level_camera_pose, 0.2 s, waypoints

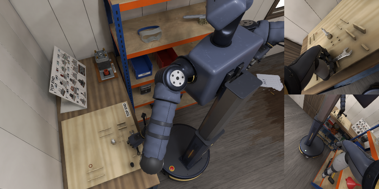R 684 893 804, 0 100 0, -88 0 -47, 96, tips 15 -12 123, 21 106 124, 4 106 125, -13 107 122, -28 104 102. L -86 1131 380, -2 100 -1, 95 2 31, 1, tips 18 -34 105, 18 -57 107, 6 -44 71, -10 -40 63, -21 -40 56. Base. Camera 1135, -3 83 55, 100 4 0
R671723451500600500412500453096t500500500i500500500m500500500r500500500l500500500 L478783345498600499595502531001t500500500i500500500m500500500r500500500l500500500 B500500500

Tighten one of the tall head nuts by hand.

R671723451500600500412500452096 L479782345498600499595502530000t500498500i500503499m500500498r500499497l500499499
